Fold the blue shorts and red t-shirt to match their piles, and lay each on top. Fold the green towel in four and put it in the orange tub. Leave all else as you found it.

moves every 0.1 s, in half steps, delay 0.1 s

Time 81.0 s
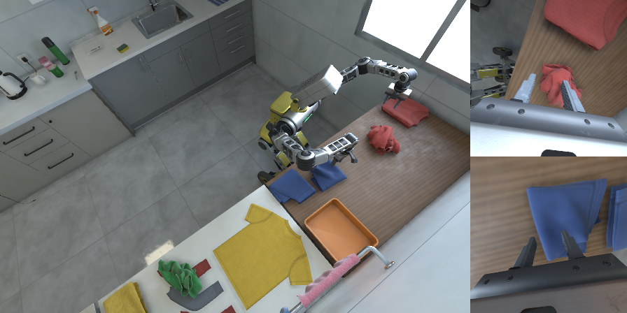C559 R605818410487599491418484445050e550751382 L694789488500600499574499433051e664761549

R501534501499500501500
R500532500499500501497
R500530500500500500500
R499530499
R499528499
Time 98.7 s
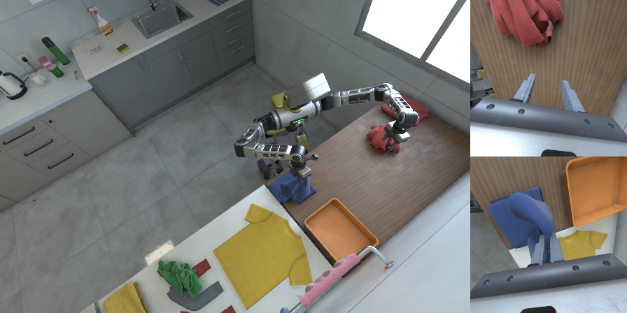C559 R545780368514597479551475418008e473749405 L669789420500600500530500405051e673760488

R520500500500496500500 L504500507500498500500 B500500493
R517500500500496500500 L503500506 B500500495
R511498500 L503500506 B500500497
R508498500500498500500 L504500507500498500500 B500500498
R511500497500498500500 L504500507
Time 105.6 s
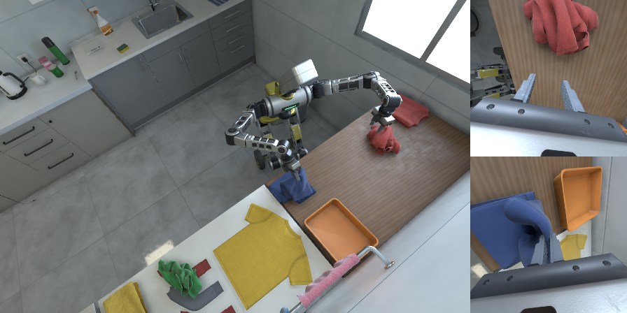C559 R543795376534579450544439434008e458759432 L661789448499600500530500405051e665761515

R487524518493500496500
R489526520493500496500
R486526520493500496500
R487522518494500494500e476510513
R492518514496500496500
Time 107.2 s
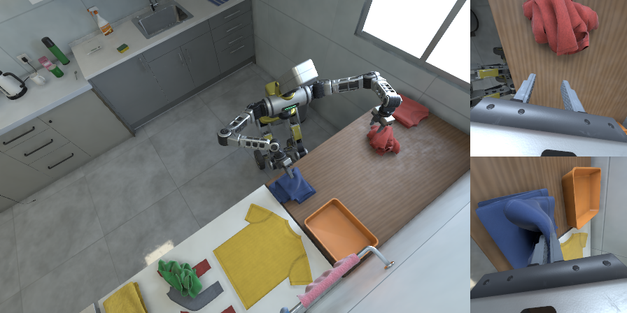C559 R537806386539571441539429441008e446766437 L661789448499600500530500405051e665761515

R494518514496500499500
R494518514496500499500
R494516514496500499500
R493516513497500497500
R494516511497500497500
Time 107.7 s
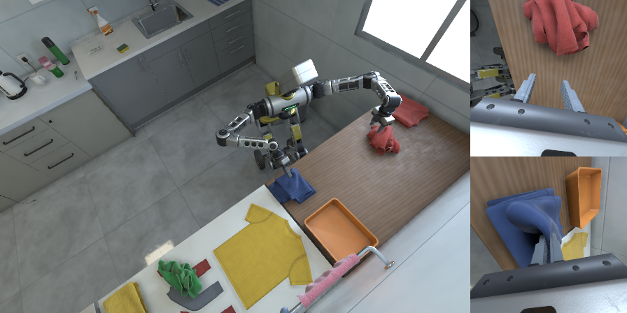C559 R535811389540568439539427444008e443769439 L661789448499600500530500405051e665761515

R496516510497500497500
R494514508497500497500
R493514507496500499500
R494516508494498497500
R496516507
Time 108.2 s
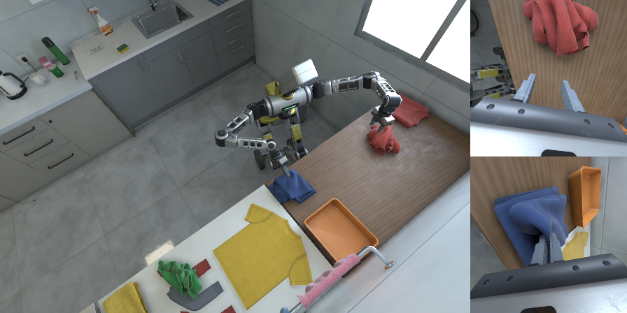C559 R534815392542565437537424446007e440772440 L661789448499600500530500405051e665761515

R496514507497500497500
R497514506497500497500
R496512504496500499500
R496510504
R499508504499500499500
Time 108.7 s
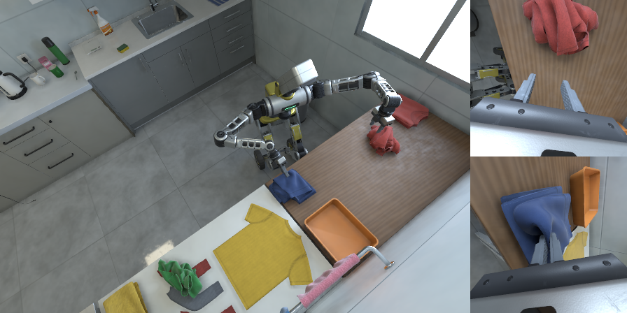C559 R532819393543562435535422449007e438775442 L661789448499600500530500405051e665761515

hold
hold
R500500500
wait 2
R499500501
R497500506
R496500507
R496502507
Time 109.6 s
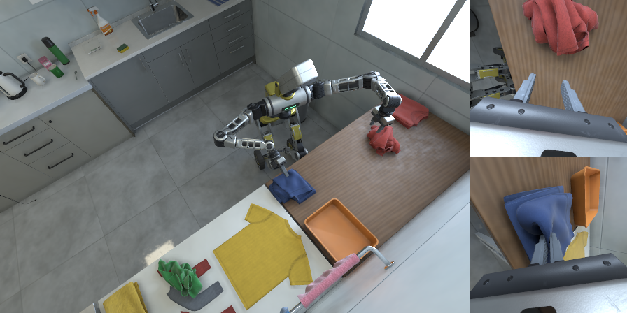C559 R532820394544562435535421449007e437776442 L661789448499600500530500405051e665761515

R497502508
R496502510
R496500510
R496500507500502500500
R497500506
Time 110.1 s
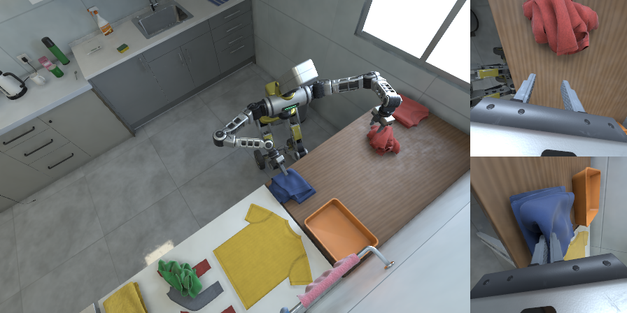C559 R531820397544562435535421449007e436777443 L661789448499600500530500405051e665761515

R497502506
hold
hold
hold
R501498501499498499505
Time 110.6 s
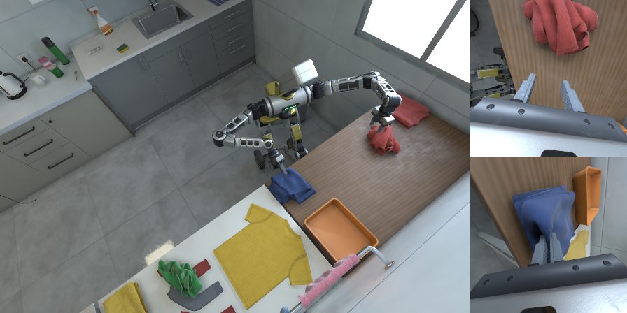C559 R530820398543562434534421449007e436777444 L661789448499600500530500405051e665761515

R501496501500498497513
R501496499e499492501
R500496497500500500508
R501496499
R500496500
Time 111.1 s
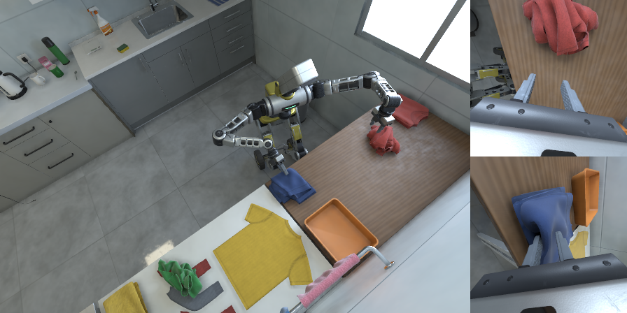C559 R531819398545561435534421449028e435776444 L661789448499600500530500405051e665760515

R499494501
R496494507501500501503
R494492511503500503500
R490492513503500503500
R489490514506500503500
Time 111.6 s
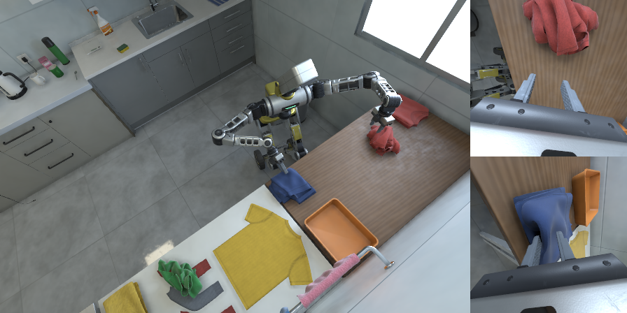C559 R530818399544563435535422448032e435775445 L661789448499600500530500405051e665760515

R489490517507500504500
R489488517507500504500
R490488516507500504504
R492486511507500504500
R494488508507500507500
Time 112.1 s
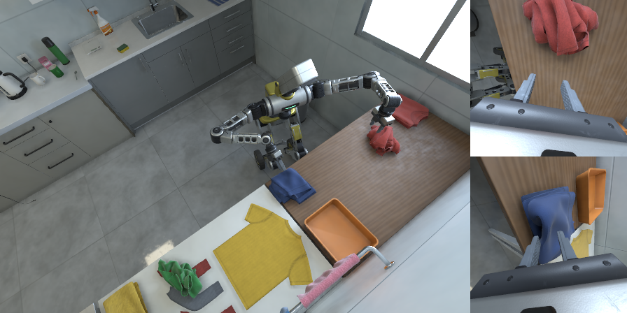C559 R527815403541568439538427444036e433774447 L661789448499600500530500405051e665760515

R500488503508500506500
R504484499510500507506
R508482494511500508500
R514482494513500510506
R518482490516500510500
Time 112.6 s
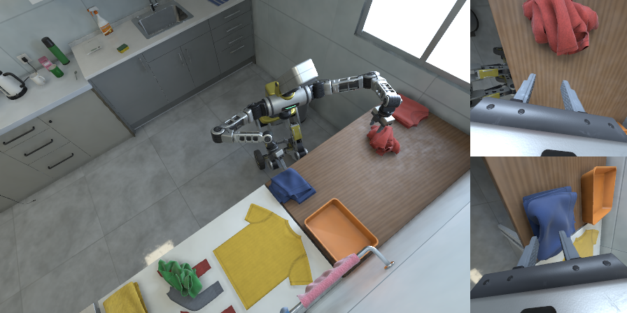C559 R527811403537576446543435437047e435770445 L661789448499600500530500405051e665760515

R520478489517500511505e540466475
R524478487518500513500e547462473
R527476487518500513506e552462473
R530476484518500513500
R530476484518500513506
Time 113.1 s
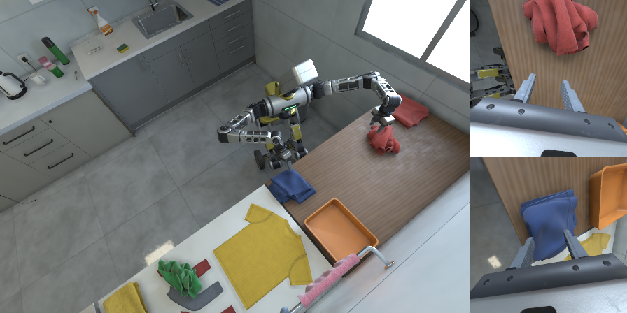C559 R534805400527587460549451428059e447761438 L661789448500600500530500405051e665761515

R530476484520500514500
R530476484520500514505
R531478483518500513500
R528480483517500511505
R527480484517500511500
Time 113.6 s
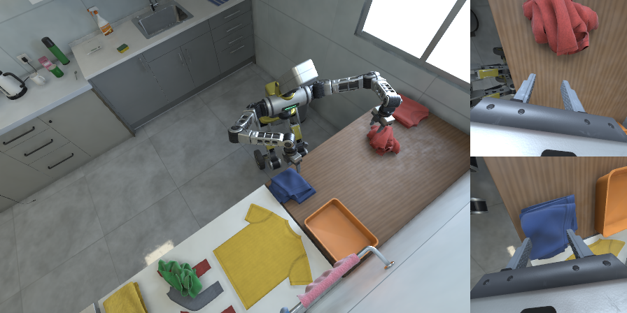C559 R542798396516596477554472421074e464754432 L661789448500600500530500405051e665761515

R525480486516500510504
R523482489514500508500
R520484492511500508500
R517488492508500506500
R513490493507500504500
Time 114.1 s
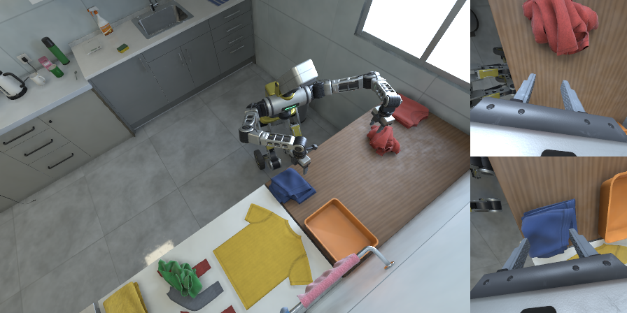C559 R548794393508599489556487418079e479751429 L661789448500600500530500405051e665761515

hold
hold
hold
hold
R501506499501502501504
R504520499
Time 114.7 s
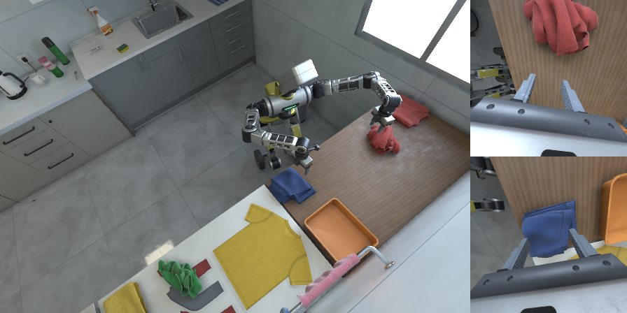C559 R549793392506600493556491418079e483751428 L661789448499600500530500405051e665761515

R506532500503500503505
R507538499503500503500
R508542500503500503504
R510544501504500504500
R510546501504500504504
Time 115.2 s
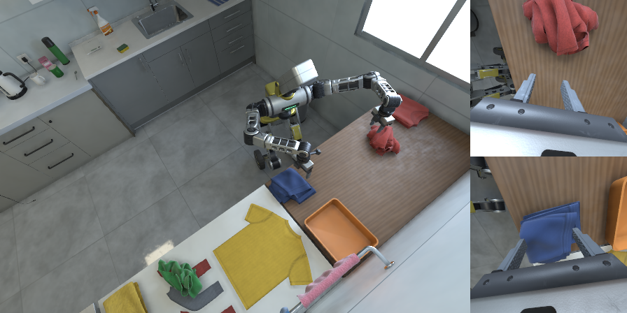C559 R551802392503600495556495417091e485755426 L661789448499600500530500405051e665761515

R508548500503500503500
R507548499504500501504
R506546500504500501500
R506542500503500503500
R504540501
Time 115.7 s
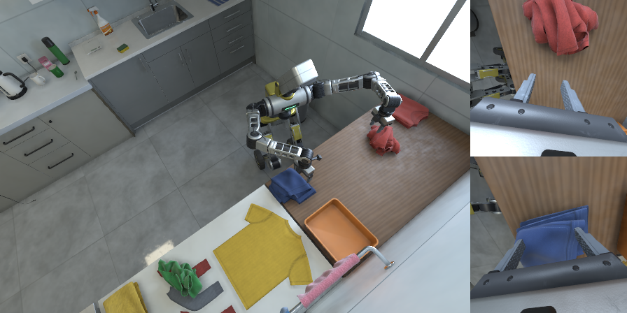C559 R553815392500600499556499417099e488760424 L661789448499600500530500405051e665761515

R503538500
R500538500
R499536499
R500536500
R500534500
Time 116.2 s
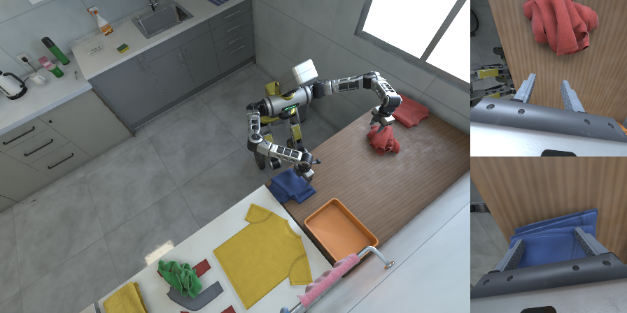C559 R554825392500600500556500417099e489765423 L661789448499600500530500405051e665761515

R500532500
R497530500
R497526500
R499520499
R499516499
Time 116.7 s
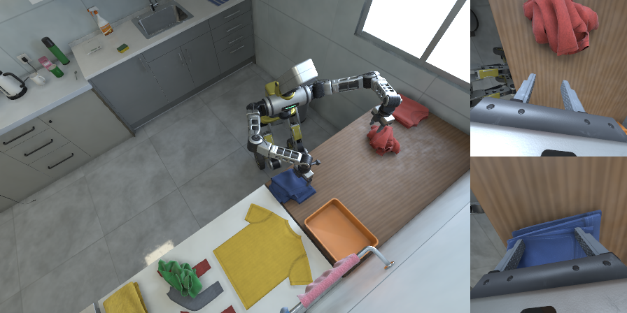C559 R554828392500600499556499417099e489767422 L661789448499600499530500405051e665761515

R497514500
R497512500
R499510499
hold
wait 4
R497500500
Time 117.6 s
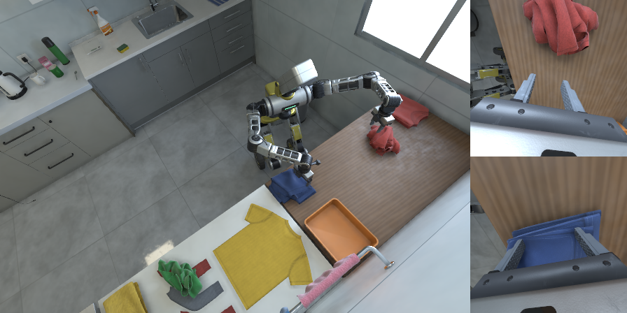C559 R554827392500600499556499417099e488767422 L661789448499600500530500405051e665761515

R496488499
R494478497
R494468497
R494462497
R496458496
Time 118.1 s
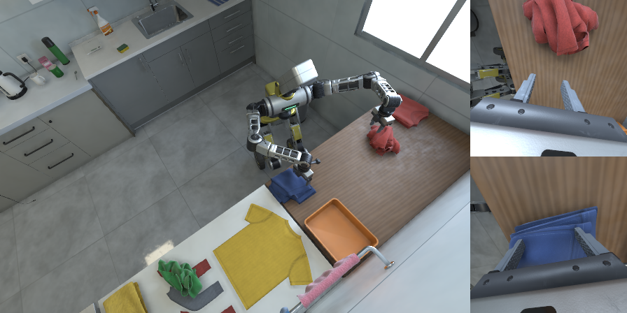C559 R553822392500600500556500417099e488765423 L661789448499600500530500405051e665761515

R494458497
R496458499503500500500
R494458497
R497462497
R496466499
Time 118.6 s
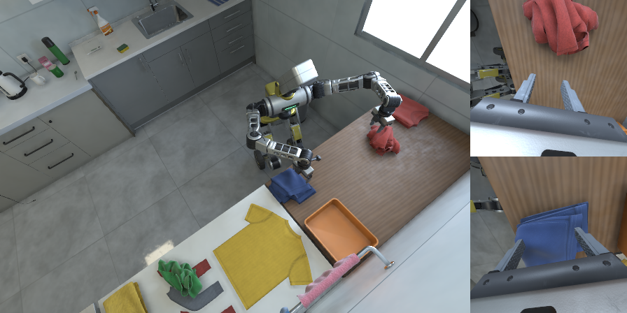C559 R551811391500600501556501417099e488761424 L661789448499600500530500405051e665761515

R496468499
R497476497
R499482499
R499490499
hold
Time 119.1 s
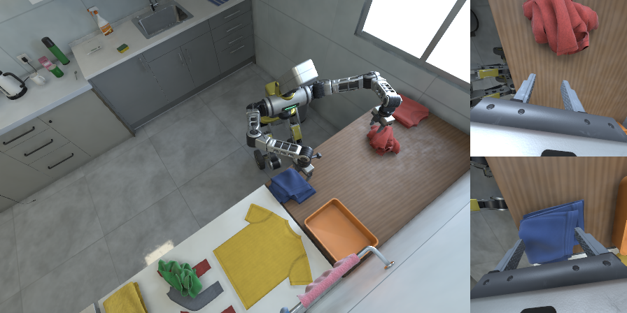C559 R550804390500600501556501417099e488758425 L661789448499600500530500405051e665761515

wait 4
R500502500
hold
hold
hold
R497504500500504500500
R492508500500512500500
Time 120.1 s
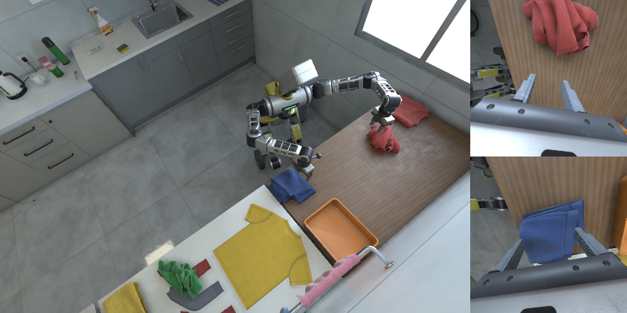C559 R550804390500600501556501417099e488758425 L661789448499600500530500405051e665761515

R487514499500518500500
R484516499500524500500
R482516499500528500497
R479516499500530500500
R476516499500532500500
